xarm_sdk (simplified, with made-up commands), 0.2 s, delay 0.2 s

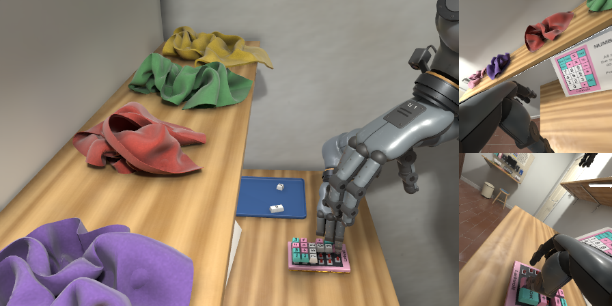R 360 -275 57, 10 19 -98, 63 74 21, 11, tips 16 27 123, 25 65 125, 6 44 74, -13 40 66. L 499 -1 393, 0 0 -100, -100 0 0, 96, tips 17 13 122, 29 -106 123, 6 -107 125, -18 -107 121. Camera 825 399 715, -27 -84 -47, -95 32 -3
right.set_servo_cartesian([359.9, -275.1, 57.0, 167.8, -2.9, 140.2])
right.set_gripper_position(94)
right.move_thumb(16.4, 27.0, 123.2)
right.move_index(25.1, 64.8, 125.2)
right.move_middle(5.6, 43.6, 73.9)
right.move_ring(-13.1, 40.2, 65.5)
left.set_servo_cartesian([499.0, -0.5, 393.2, -180.0, 0.0, -90.0])
left.set_gripper_position(850)
left.move_thumb(16.8, 12.6, 122.0)
left.move_index(29.1, -106.0, 123.5)
left.move_middle(5.6, -106.9, 124.6)
left.move_ring(-18.0, -107.0, 121.0)

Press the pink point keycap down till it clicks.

right.set_servo_cartesian([359.6, -275.6, 36.7, 167.6, -3.2, 140.2])
right.set_gripper_position(84)
right.move_thumb(16.2, 27.7, 123.5)
right.move_index(25.0, 64.9, 125.2)
right.move_middle(5.6, 43.6, 74.1)
right.move_ring(-13.1, 40.2, 66.8)
left.set_servo_cartesian([499.4, -0.6, 392.9, -180.0, 0.0, -90.1])
